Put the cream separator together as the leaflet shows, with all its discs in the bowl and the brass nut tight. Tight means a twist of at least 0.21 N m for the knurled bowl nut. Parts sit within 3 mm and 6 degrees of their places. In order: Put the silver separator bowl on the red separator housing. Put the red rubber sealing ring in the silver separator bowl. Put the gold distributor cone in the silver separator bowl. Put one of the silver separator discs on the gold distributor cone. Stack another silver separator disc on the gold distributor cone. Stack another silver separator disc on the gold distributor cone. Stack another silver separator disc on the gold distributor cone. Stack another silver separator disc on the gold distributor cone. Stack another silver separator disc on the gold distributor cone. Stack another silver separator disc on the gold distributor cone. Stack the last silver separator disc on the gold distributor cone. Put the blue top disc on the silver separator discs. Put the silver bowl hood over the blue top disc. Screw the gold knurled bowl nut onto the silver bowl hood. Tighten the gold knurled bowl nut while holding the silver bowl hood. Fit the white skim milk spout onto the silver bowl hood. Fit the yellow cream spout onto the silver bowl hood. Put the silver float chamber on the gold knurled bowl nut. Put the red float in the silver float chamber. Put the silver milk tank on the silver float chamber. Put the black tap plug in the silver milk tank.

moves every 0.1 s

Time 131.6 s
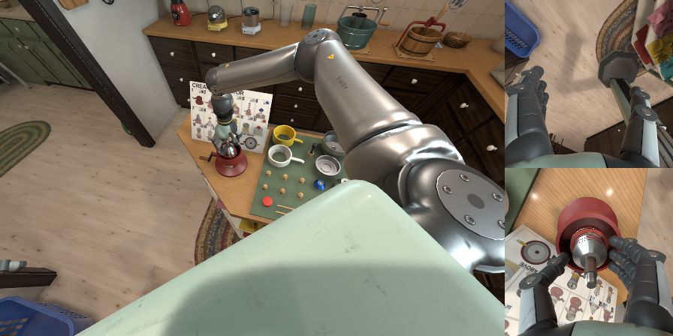C557 R474648375497600499415497447062t500459645i523539646m500539647r477539646e538544350 L369592244500600500588500547126t500576645i523426647m500426647r477426647e395483181 E471557

R501497499
R501489499e498491499
R502480500
R502467499
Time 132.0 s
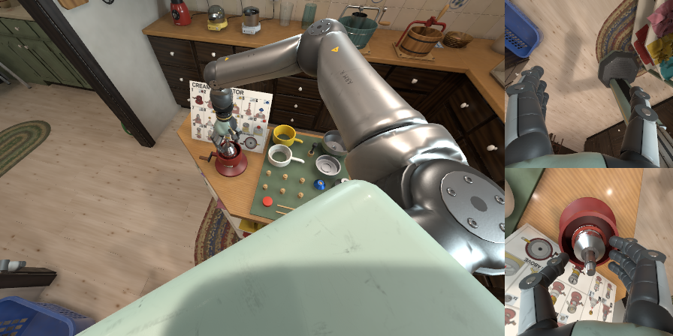C557 R474642375497600499415497447062t500459645i523539646m500539647r477539646e538540349 L369592244500600500588500547126t500576645i523426647m500426647r477426647e395483180 E471557

R505460497
R515462492
R528472487500501499500
R540486481
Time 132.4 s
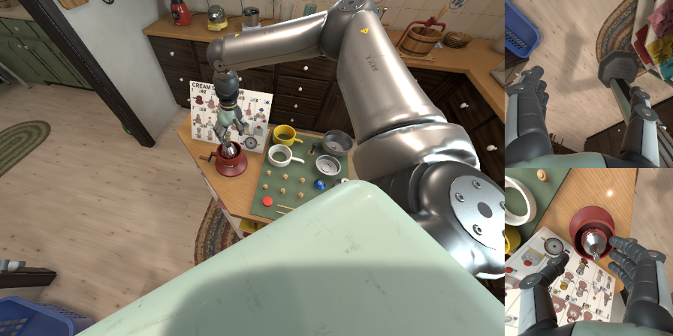C557 R482627371498600499415498448062t500459645i523539646m500539647r477539646e548532349 L369592244500600500588500547126t500576645i523426647m500426647r477426647e395483181 E471557

R548498478499501500500e547495498
R550506477499501500500e548500496
R550510476500501499500
R549513476500501499500
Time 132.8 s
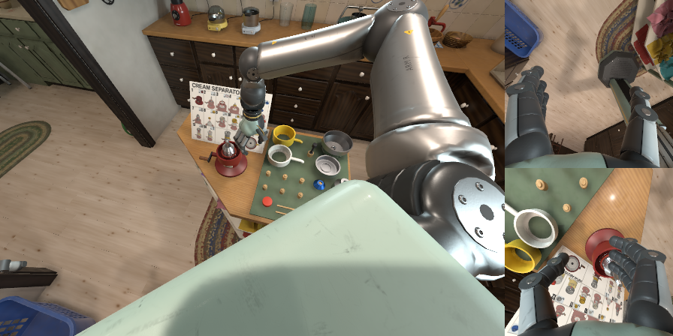C557 R503631361498600499414498449062t500459645i523539646m500539647r477539646e569532347 L369592244500600500588500548126t500576645i523426647m500426647r477426647e394483181 E471557

R548513476
R548513476500502500500
R548513477
R548513477500501499500e543510480
